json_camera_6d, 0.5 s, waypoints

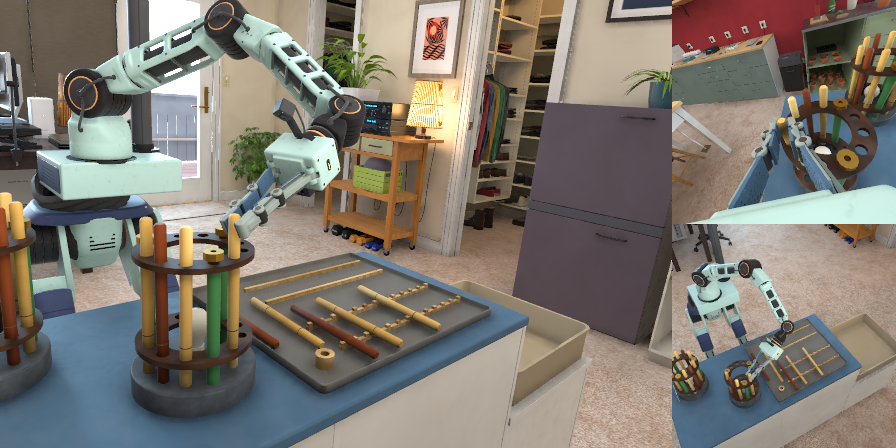R -128 -5 651, -50 61 -61, -84 -19 50, 15. Base. Camera 1131, 7 -96 -25
{"arm": {"position": [-0.128, -0.005, 0.651], "rotation": [-0.189, -0.770, -0.610, -0.842, -0.192, 0.504], "gripper": 0.015}, "base": [0.000, 0.000, 0.000]}

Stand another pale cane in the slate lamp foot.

{"arm": {"position": [-0.126, 0.005, 0.654], "rotation": [-0.188, -0.768, -0.612, -0.844, -0.192, 0.501], "gripper": 0.000}, "base": [0.000, 0.000, 0.000]}
